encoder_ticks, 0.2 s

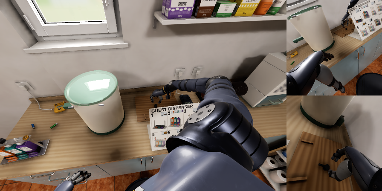R joints 27 71 -62 63 136 -32 -77, 456 -541 72, 0 1 -100, 89 46 0, 35, tips 15 22 124, 24 72 125, 6 72 125, -10 40 66, -22 39 60. L joints -21 14 -1 125 53 -79 -32, 304 120 145, -18 -29 -94, -66 74 -10, 96, tips 15 12 123, 21 -106 124, 4 -106 125, -13 -107 122, -28 -104 102. Torso joints 925. Base. Head -44 47. Camera 107 -56 776, 49 -47 -73, -69 -72 0
2352,2850,1344,2760,3598,1685,1176,35,15,22,124,24,72,125,6,72,125,-10,40,66,-22,39,60,1814,2213,2038,3474,2653,1151,1678,96,15,12,123,21,-106,124,4,-106,125,-13,-107,122,-28,-104,102,925,0,0,2048,1548,2583

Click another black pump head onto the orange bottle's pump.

2340,2840,1353,2749,3606,1690,1158,35,14,21,124,24,72,125,6,72,125,-10,40,66,-21,39,60,1814,2213,2038,3473,2653,1151,1678,96,15,12,123,21,-106,124,4,-106,125,-13,-107,122,-28,-104,102,925,0,0,2048,1549,2583
